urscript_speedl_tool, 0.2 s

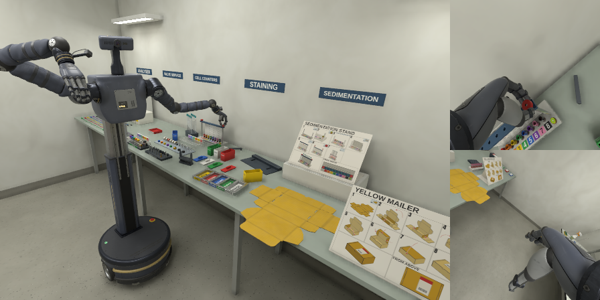R -592 178 1040, 0 100 0, 72 0 -69, 96, tips 15 -12 123, 21 106 124, 4 106 125, -13 107 122, -28 104 102. L -7 577 2116, 0 100 0, -79 0 -61, 16, tips 20 -32 124, 23 -63 125, 6 -62 124, -10 -40 61, -21 -40 55. Base. Camera 777, 1 36 93, 100 -2 0

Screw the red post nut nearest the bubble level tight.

speedl(in_tool([0.000, 0.000, 0.000, 0.00, 0.00, 0.00]), a=5) # right
rq_move(0) # right
set_thumb([0.000, 0.000, 0.000]) # right
set_index([0.000, 0.000, 0.000]) # right
set_middle([0.000, 0.000, 0.000]) # right
set_ring([0.000, 0.000, 0.000]) # right
set_little([0.000, 0.000, 0.000]) # right
speedl(in_tool([0.001, 0.000, 0.000, -0.03, -0.02, 1.25]), a=5) # left
rq_move(253) # left
set_thumb([-0.007, -0.002, 0.005]) # left
set_index([0.000, 0.000, 0.000]) # left
set_middle([0.000, 0.000, 0.000]) # left
set_ring([0.000, 0.000, -0.008]) # left
set_little([0.000, -0.003, -0.007]) # left
set_base([0.000, 0.000, 0.00])
